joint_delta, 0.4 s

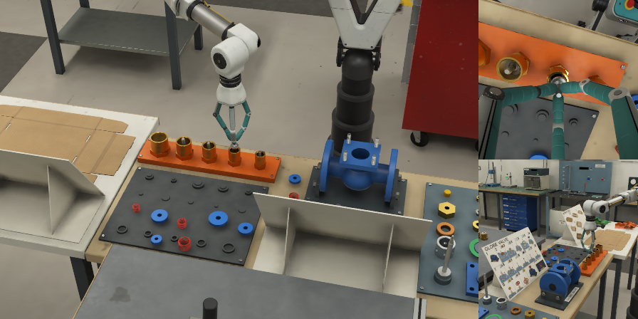R joints 89 79 -104 138 79 -79 -14, 383 -320 107, -3 1 -100, 27 96 1, 4, tips 0 -7 199, 8 4 199, -8 4 199. Torso joints 387. Base. Camera 2001 115 1445, -74 -19 -65, -24 97 -2

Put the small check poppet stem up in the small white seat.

R476493488487472523500496t500508497i488493495m510494496 B500500500
